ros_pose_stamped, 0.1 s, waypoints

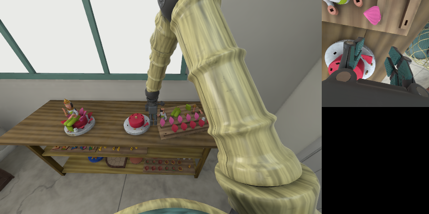R 724 -171 114, 1 2 -100, -98 21 0, 62. Base. Head -19 38. Camera 132 -28 701, 75 -26 -61, -32 -95 0
pose: {position: {x: 0.7239, y: -0.1705, z: 0.1137}, orientation: {x: -0.629, y: 0.777, z: 0.004, w: 0.008}}
gripper: {position: 0.0621}
base: {forward: 0.0000, left: 0.0000, turn_left: 0.000}
head: {pan: -0.329, tilt: 0.660}

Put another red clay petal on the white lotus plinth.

pose: {position: {x: 0.7072, y: -0.1953, z: 0.1122}, orientation: {x: -0.728, y: 0.686, z: 0.009, w: 0.005}}
head: {pan: -0.320, tilt: 0.659}
